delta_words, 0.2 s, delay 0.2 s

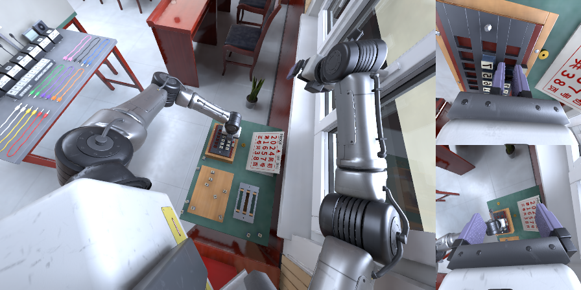R 286 357 372, 5 82 57, 91 19 -36, 94. L 73 777 362, 0 100 -1, 96 0 -27, 16. Base. Head 57 68. Camera 874, 0 93 37, 100 0 0

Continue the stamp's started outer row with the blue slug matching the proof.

R right 0 L down 1 tipaway 0 open 15 B500500500
